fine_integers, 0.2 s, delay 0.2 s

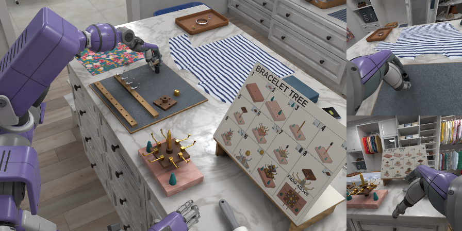R 474 -220 1041, 20 74 -64, 91 11 41, 96, tips 15 -12 123, 21 106 124, 4 106 125, -13 107 122. L 533 666 946, 27 -26 -93, -69 -72 0, 22, tips 15 -21 125, 15 -73 125, 6 -43 74, -10 -40 66. Base. Camera 388 -826 1904, 11 76 -64, 99 -15 0
47380,-22006,104131,-15364,-20854,-11305,9600,1495,-1206,12306,2111,10569,12423,396,10636,12531,-1254,10673,12161,53290,66648,94615,27368,-11009,5315,2181,1485,-2119,12456,1548,-7270,12538,613,-4330,7377,-980,-4025,6566,0,0,0

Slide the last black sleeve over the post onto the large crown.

47367,-22016,104135,-15363,-20853,-11306,9600,1492,-1200,12307,2112,10562,12425,393,10631,12533,-1256,10666,12164,53286,66676,94637,27373,-11008,5315,1164,1485,-2819,12456,1522,-6670,12543,653,-4330,7332,-984,-4067,6525,0,-11,-1
